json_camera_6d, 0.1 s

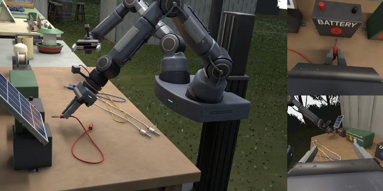R -291 -230 1661, 1 37 -93, -100 -1 -1, 110. L -274 65 1183, -67 74 -1, -36 -32 88, 13. Base. Camera 502, 9 -95 -30
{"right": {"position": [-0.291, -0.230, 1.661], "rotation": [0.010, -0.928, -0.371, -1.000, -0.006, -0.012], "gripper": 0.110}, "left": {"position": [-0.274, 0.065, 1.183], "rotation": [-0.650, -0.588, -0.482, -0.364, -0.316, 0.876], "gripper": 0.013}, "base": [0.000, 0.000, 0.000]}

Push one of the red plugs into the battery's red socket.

{"right": {"position": [-0.291, -0.230, 1.660], "rotation": [0.011, -0.928, -0.372, -1.000, -0.007, -0.012], "gripper": 0.110}, "left": {"position": [-0.294, 0.067, 1.175], "rotation": [-0.649, -0.588, -0.483, -0.365, -0.316, 0.876], "gripper": 0.000}, "base": [0.000, 0.000, 0.000]}
